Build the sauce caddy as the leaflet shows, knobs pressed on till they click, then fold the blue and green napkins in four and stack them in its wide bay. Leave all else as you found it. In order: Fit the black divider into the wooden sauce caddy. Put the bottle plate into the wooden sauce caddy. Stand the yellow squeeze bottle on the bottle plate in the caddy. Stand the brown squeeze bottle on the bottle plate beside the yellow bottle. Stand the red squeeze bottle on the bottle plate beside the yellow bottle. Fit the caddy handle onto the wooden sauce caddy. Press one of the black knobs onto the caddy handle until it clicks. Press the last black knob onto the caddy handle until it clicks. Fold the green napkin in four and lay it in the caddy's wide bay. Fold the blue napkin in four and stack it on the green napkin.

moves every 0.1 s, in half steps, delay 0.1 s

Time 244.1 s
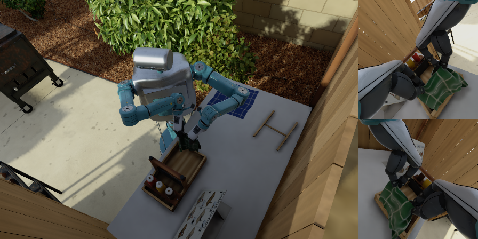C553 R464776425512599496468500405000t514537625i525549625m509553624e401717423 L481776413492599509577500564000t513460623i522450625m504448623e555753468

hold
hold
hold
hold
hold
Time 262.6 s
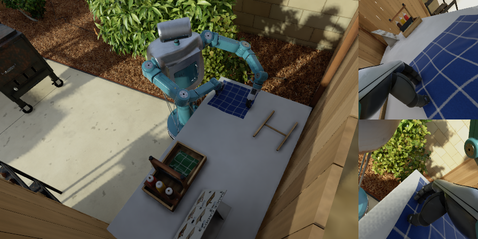C553 R533828548500600500556500583039t515519624i524574626m507573625e466764486 L586828512500600500555500583040t515483625i521427625m504427625e583769597

Rt500504500i500493500m500495500 Lt500495500i500505500m500505500
Rt500505500i500493500m500495500 Lt500495500i500505500m500505500
Rt500505500i500493499m500495500 Lt500494500i500505500m500505500
Rt500505500i500492499m500495500 Lt500494500i500505500m500505500
Rt500505500i500493500m500495500 Lt500493500i500505500m500505500
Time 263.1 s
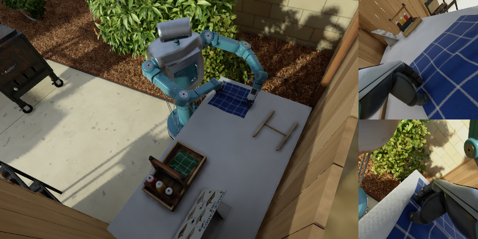C553 R533828548500600500556500583025t515525625i524564626m507565625e466764485 L586828512500600500555500583029t515479625i521434625m504435625e583769597

Rt500505500i500495500m500495500 Lt500493499i500505500m500505500
Rt500506500i500494500m500495500 Lt500492499i500505500m500505500
Rt500506500i500494500m500495500 Li500505500m500505500
Rt500506500i500494500m500495500 Lt500495500i500505500m500505500
Rt500507500i500494500m500494500 Lt500496500i500505500m500505500
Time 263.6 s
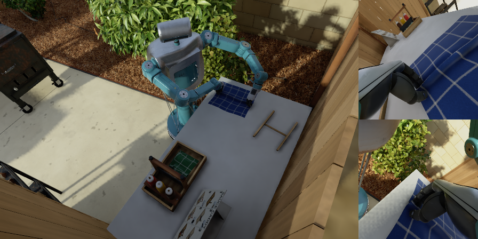C553 R533828548500600500556500583010t515531625i524555626m507557626e466764486 L586828511500600500556500583013t515471624i521442626m504443625e583769597

Rt500507500i500494499m500494500 Lt500496500i500506500m500505500
Rt500508499i499494498m500494499 Lt500495500i500506500m500505500
Rt501509499i499496499m500494500 Lt500495500i500506499m500505500
Rt502515495i498495498m499495497 Lt500495500i500506499m500505500
Rt503527489i496488495m498490493 Lt500495500m500504500
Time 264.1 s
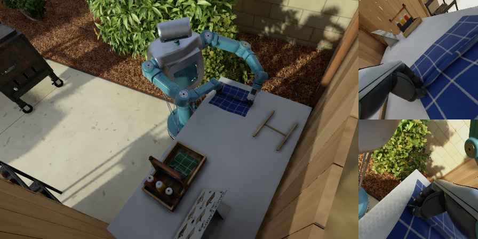C553 R533828548500600499556501583000t515536626i524549625m507549626e466764485 L586828512500600500555500583000t516465624i521450625m504450625e583769597

Rt505536482i494483492m498485490 Lt500494498i500504498m500502499
Rt504534483 Lt501481493i498512495m500506497
Lt503469486i497520490m501510494
Lt504465484i498522489m501511494
hold
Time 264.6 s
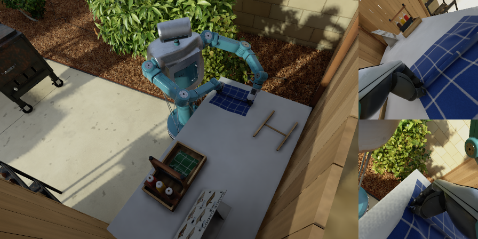C553 R533828548500600499556500583000t515540624i524549625m505548624e466764486 L586828512500600500556500583000t515465624i520451625m504453625e583769597

hold
R498502500 L500502502
R500490498e496504500 L498490504e506488506
R502476498e494506498 L496476504
R502462500e494506498 L498462500
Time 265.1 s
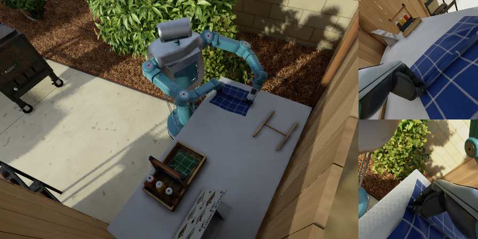C553 R534827547500600500556501583000t515540624i524549625m506548624e466765485 L586827512500600500556500583000t516464625i521451625m506453625e584767598

R500458500e494506498 L498458500
R500458500e496500496 L500456500
R500466498 L500464500
R500474500 L500476500
R500486500 L500486500
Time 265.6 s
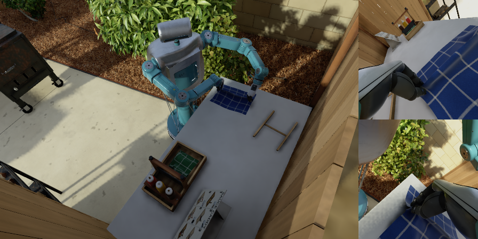C553 R534817547500600500556500583000t515540624i524549625m506548624e465764484 L586817512500600500556500583000t516464625i521451625m506453625e585764599

hold
hold
hold
R502476500 L498478500
R502450500 L498450500
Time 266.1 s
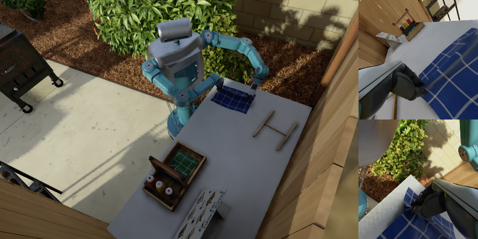C553 R534815547500600500556501583000t515540624i524549625m506548624e465763484 L586815512500600500556500583000t516464625i521451625m506453625e585763600

R500422500 L500420500
R498410496 L498410500
R493430488 L493430489
R485466477 L485466477
R482502473 L480504471
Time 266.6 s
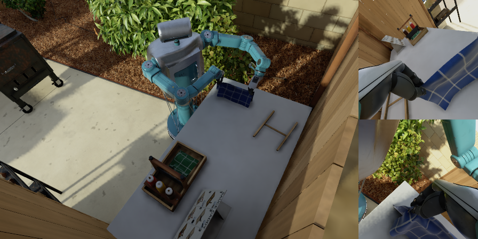C553 R533797546500600499556500583000t515540624i524549625m506548624e465754480 L584797511500600500555500583000t516464625i521451625m506453625e587758598

R480528471 L480528471
R474546464e463520478 L474546464
R469554452e452524471 L469554452
R462554441e442526468 L460554441
R456554435e436528468 L456554435
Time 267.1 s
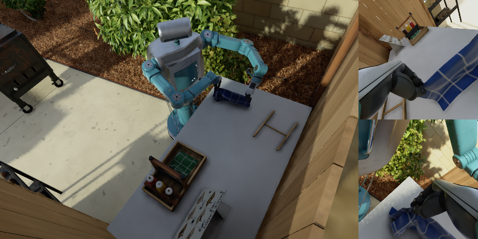C553 R526806536500600500556500583000t515540624i524549625m506548624e454760473 L578806501499600500556500583000t516464625i521451625m506453625e584763588

R456552435e436524472 L456550435
R458552439e439524478 L458552439
R462550443e443522484 L462550443
R465550448e451520489 L465550448
R471544454e458516491 L469544456
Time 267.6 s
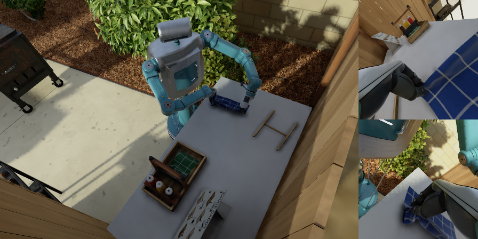C553 R515820519500600500556500583000t515540624i524549625m506548624e438766468 L567820484499600500556500583000t516464625i521451625m506453625e577770572

R476536464e466512494 L474536464
R485520479 L485518479
L496506494
hold
hold
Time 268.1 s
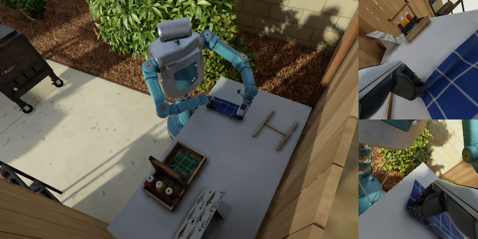C553 R511826513500600500556500583000t515539624i524549625m506548624e434768467 L562826478500600500556500583000t516464625i521451625m506453625e573772567

hold
hold
L500500500
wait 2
R498504498 L498502498
R498506496t503525489i497489495m500492495 L496506494t503474488i498516492m499506495
R496506494t502506496i500506500m501507499 L496508494t501492496i500499499m499491500
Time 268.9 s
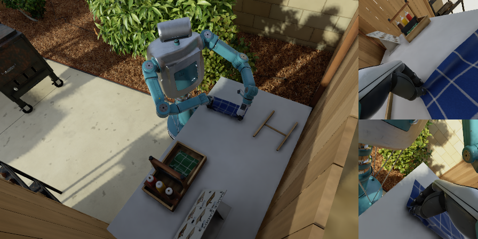C553 R511826513500600500556501583000t515539624i524549625m506548624e434768467 L562826478500600500556500583000t516464625i521451625m506453625e573772567

R495506492t500488500i500519502m500515501 L494506494t500509500i500484500m499478502
R493504489t499484500i498519500m499517500 L493504489t499513501i499482501m498483500
R491502485t499483501i499515499m499517501 L491502485t499515502i499482500m499486500
R489500481t499492501i499506499m499509501 L487500481t499507500i500492499m499495499
R485500479m499503501 L485498479t500502500
